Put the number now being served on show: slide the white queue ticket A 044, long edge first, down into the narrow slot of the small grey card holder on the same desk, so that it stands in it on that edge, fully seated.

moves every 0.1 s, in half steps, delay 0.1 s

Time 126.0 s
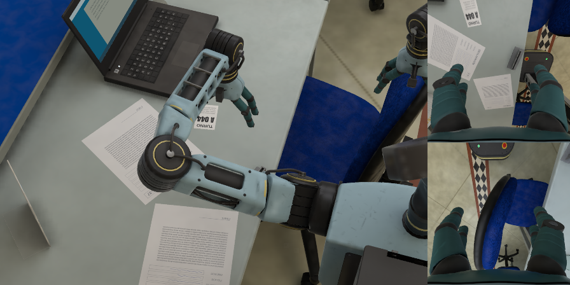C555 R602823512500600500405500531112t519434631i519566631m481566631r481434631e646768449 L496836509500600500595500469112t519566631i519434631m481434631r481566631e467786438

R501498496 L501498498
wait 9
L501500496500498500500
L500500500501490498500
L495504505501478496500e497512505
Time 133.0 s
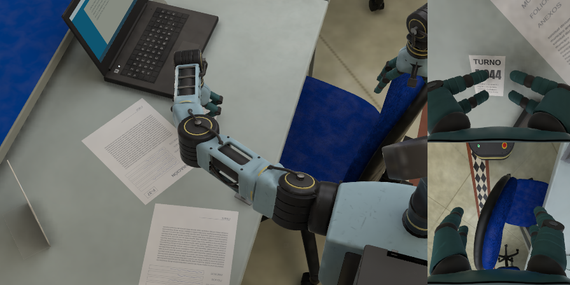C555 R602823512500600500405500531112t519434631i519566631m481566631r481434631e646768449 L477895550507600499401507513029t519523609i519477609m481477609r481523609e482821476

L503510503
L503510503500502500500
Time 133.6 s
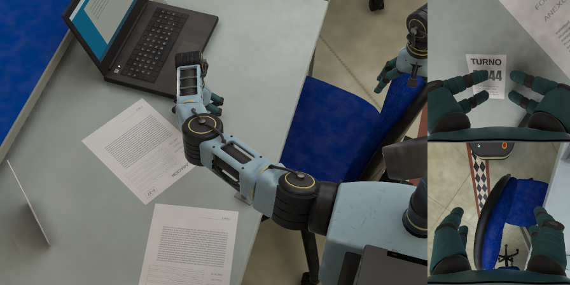C555 R602824512500600500405500531112t519434631i519566631m481566631r481434631e646768449 L478898551507600499401507514029t519523609i519477609m481477609r481523609e484823478

L501508496
L501508498
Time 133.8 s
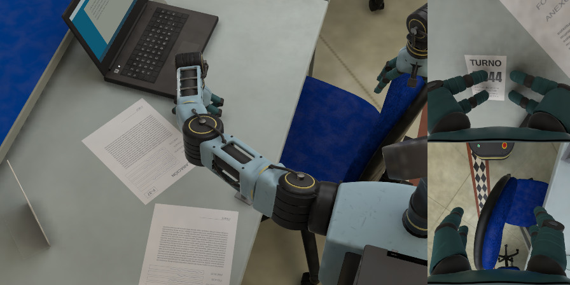C555 R602823512500600500405500531112t519434631i519566631m481566631r481434631e646768449 L478899551507600499401507514029t519522609i519477609m481477609r481523609e484823478

L503498497t500501500
L503496497
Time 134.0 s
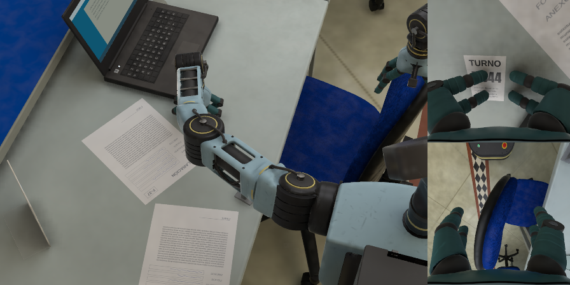C555 R602823512500600500405500531112t519434631i519566631m481566631r481434631e646768449 L478899551507600499401507514029t519522609i519477609m481477609r481523608e485823478

hold
Lt500501501
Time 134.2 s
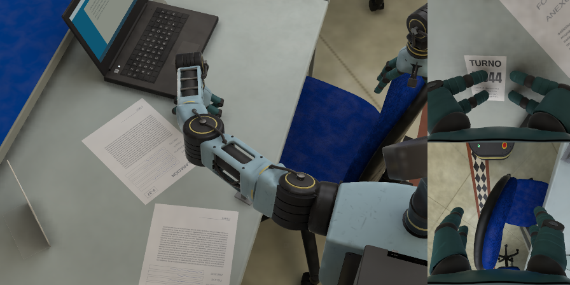C555 R602824512500600500405500531112t519434631i519566631m481566631r481434631e646768449 L478899551507600499401507514029t519523609i519477609m481477609r481523609e484823478

Lr500500501
hold
hold
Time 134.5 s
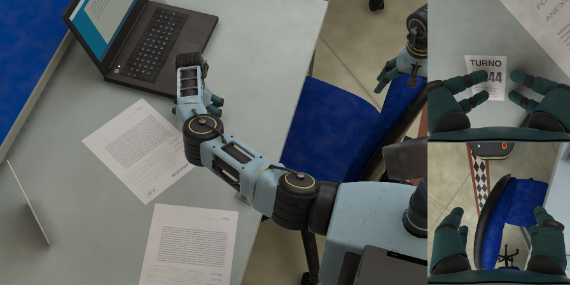C555 R602823512500600500405500531112t519434631i519566631m481566631r481434631e646768449 L478899551507600499401507514030t519523609i519477609m481477609r481523609e484823478

L507502498
L514506495500498500500
L526508495500500500500
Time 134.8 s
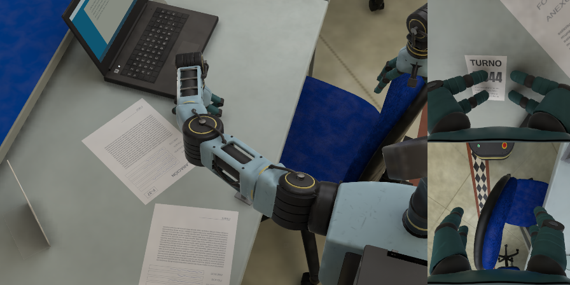C555 R602823512500600500405500531112t519434631i519566631m481566631r481434631e646768449 L478899551507600499401507514030t519523609i519477609m481477609r481523609e484823478

L537506491500502500500
L548504490498506499500r500501500
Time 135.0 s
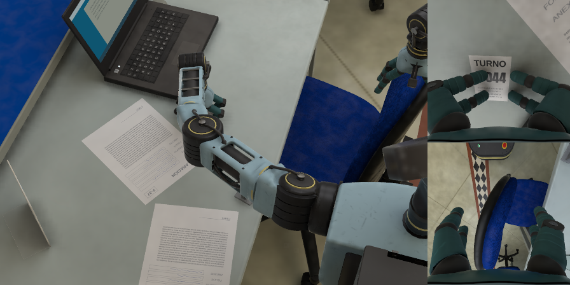C555 R602823512500600500405500531112t519434631i519566631m481566631r481434631e646768449 L481899551506600499401506514030t519523609i519477609m481477609r481522609e484823477

L559502489498508499500
L570502487499510498500
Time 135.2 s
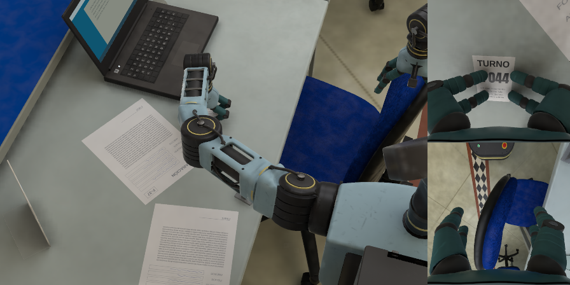C555 R602823512500600500405500531112t519434631i519566631m481566631r481434631e646768449 L485899550506600498401506516030t519523609i519477609m481477609r481523608e483823477

L578502486501510498500
L583502483501510498500
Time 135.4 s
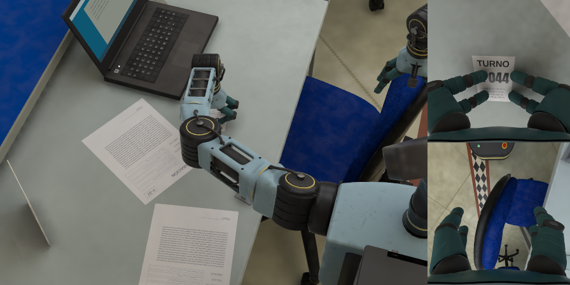C555 R602824512500600500405500531112t519434631i519566631m481566631r481434631e646768449 L491899549506600498402506519030t519523609i519477609m481477609r481523608e482823476

L586502479501510498500r500500501
L587502477501510498500
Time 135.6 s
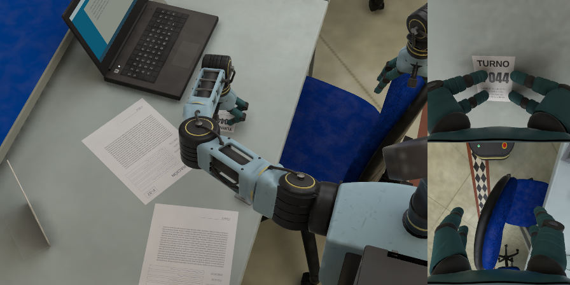C555 R602823512500600500405500531112t519434631i519566631m481566631r481434631e646768449 L498899548506600498403506522030t519523609i519477609m481477609r481523609e482822476

L585502477499510498500
L585502477499508498500
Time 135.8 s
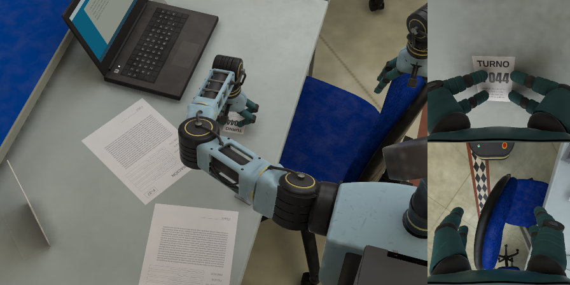C555 R602823512500600500405500531112t519434631i519566631m481566631r481434631e646768449 L504899546506600499403506524030t519523609i519477609m481477609r481523609e482822476

L585502475499508498500t500501501
L585502475r500500501
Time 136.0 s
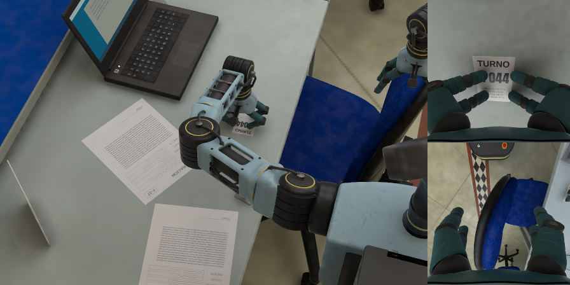C555 R602823512500600500405500531112t519434631i519566631m481566631r481434631e646768449 L511899544506600498404506526030t519523609i519477609m481477609r481523609e482823476

L584502472501506498500
L584504472
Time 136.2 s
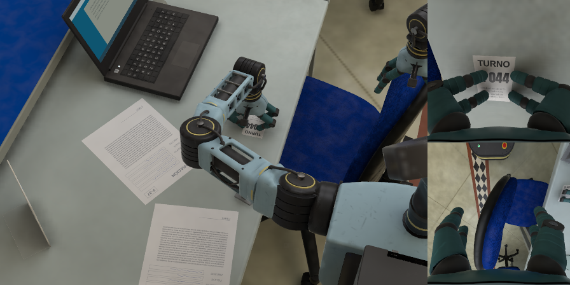C555 R602823512500600500405500531112t519434631i519566631m481566631r481434631e646768449 L518899543506600498404506528030t519524609i519477609m481477609r481523609e483823477

L584504472499504498500t500500501
L577502475
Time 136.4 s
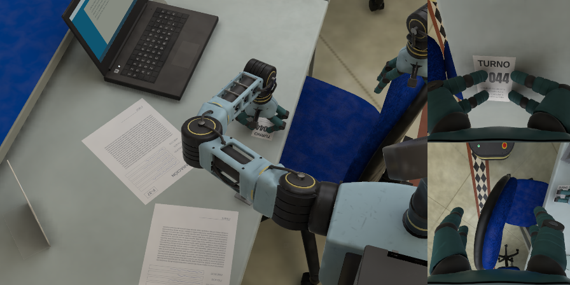C555 R602823512500600500405500531112t519434631i519566631m481566631r481434631e646768449 L525899541506600498404506529030t519524609i519477609m481477609r481523609e484824477

L566502478
L553504481501502498500
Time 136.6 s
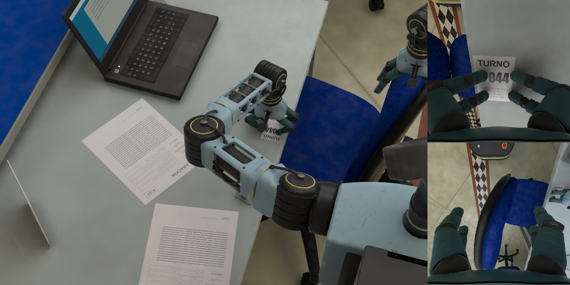C555 R602823512500600500405500531112t519434631i519566631m481566631r481434631e646768449 L530899539506600498405507529030t519523609i519477609m481477609r481523609e485824478

L539504485t500500501r500501501
L526504488
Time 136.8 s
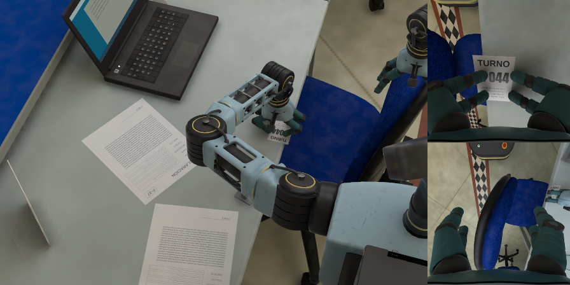C555 R602823512500600500405500531112t519434631i519566631m481566631r481434631e646768449 L534899538506600498405507530030t519523609i519477609m481477609r481523609e486825479

hold
hold
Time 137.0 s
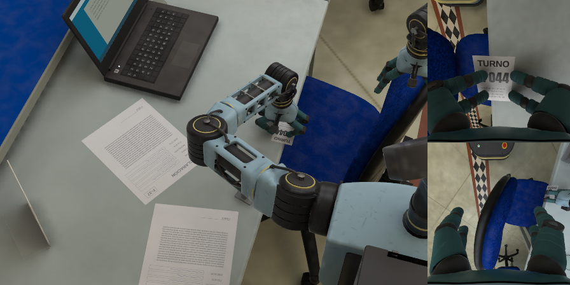C555 R602823512500600500405500531112t519434631i519566631m481566631r481434631e646768449 L535899537506600498405507530029t519523609i519477609m481477609r481523609e486825479

hold
L503504497
Lr500500501
L502488499500500500500
L505470497
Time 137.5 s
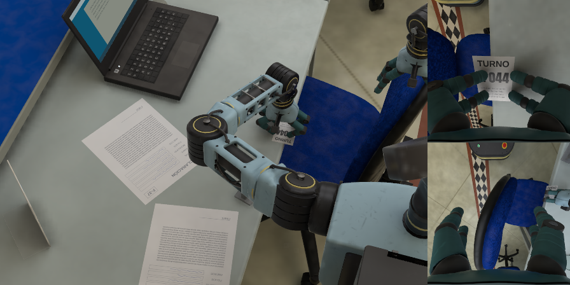C555 R602823512500600500405500531112t519434631i519566631m481566631r481434631e646768449 L535899537506600498405507530029t519523609i519477609m481477609r481523609e486825479

L509452496502500509500
L515442491506500524500t500500499r500500499
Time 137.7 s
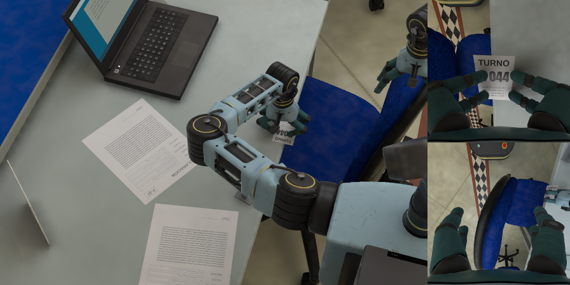C555 R602824512500600500405500531112t519434631i519566631m481566631r481434631e646768449 L535897537506600498405506530030t519523610i519477609m481477609r481523610e486824479

L521444491511500538500
L527454491513500545500
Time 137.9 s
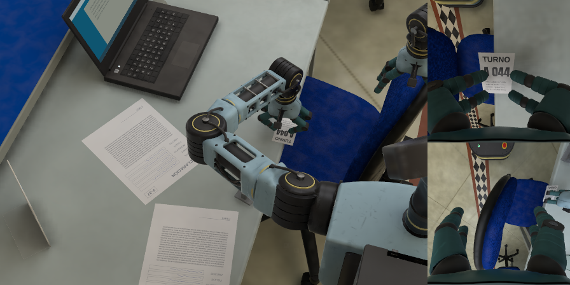C555 R602823512500600500405500531112t519434631i519566631m481566631r481434631e646768449 L536892537499600500405499530030t519523610i519477609m481477609r481523610e487823481

L531466492514500547500
L534478490514498547500
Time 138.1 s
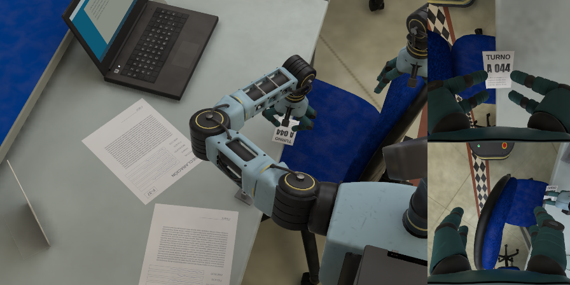C555 R602823512500600500405500531112t519434631i519566631m481566631r481434631e646768449 L538888536486599504406486530030t519523609i519477609m481477609r481523609e491823484

L534488488514498547500
L532498488516500550500
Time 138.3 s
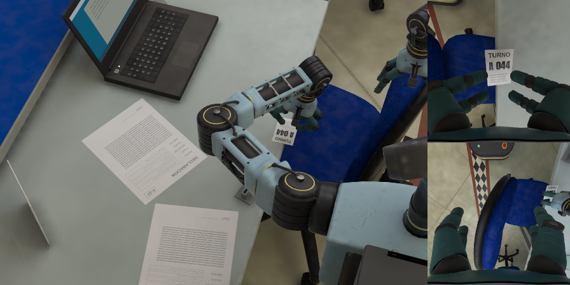C555 R602824512500600500405500531112t519434631i519566631m481566631r481434631e646768449 L541887536473596508408472528030t519523609i519477609m481477609r481523609e496823487

L530508489516500550500
L525518490516500550500
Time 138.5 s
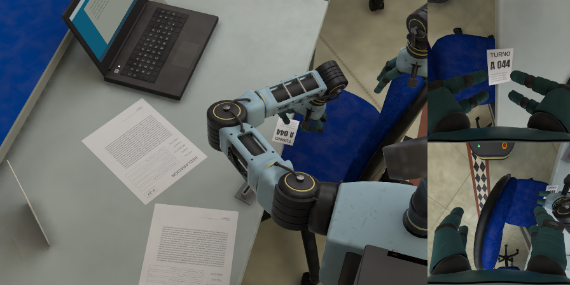C555 R602823512500600500405500531112t519434631i519566631m481566631r481434631e646768449 L543886535460591512413458527030t519523609i519477609m481477609r481523609e502825490

L520524493514500543500
L512524493511500536500
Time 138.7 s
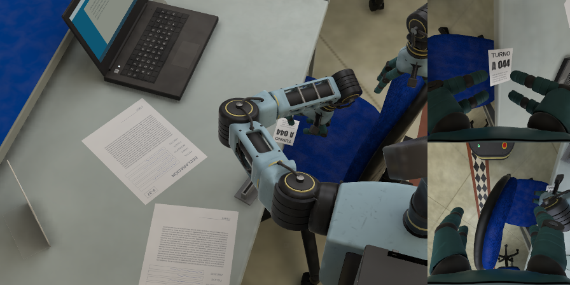C555 R602823512500600500405500531112t519434631i519566631m481566631r481434631e646768449 L544888534448584515420445525030t519523609i519477609m481477609r481523609e508827492

L508518494508500525500
hold
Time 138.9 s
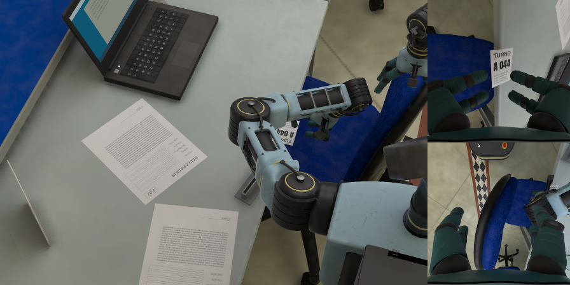C555 R602824512500600500405500531112t519434631i519566631m481566631r481434631e646768449 L545890534439578517426437523030t519523609i519477609m481477609r481523609e512828493

L502504499502500507500
L501500498
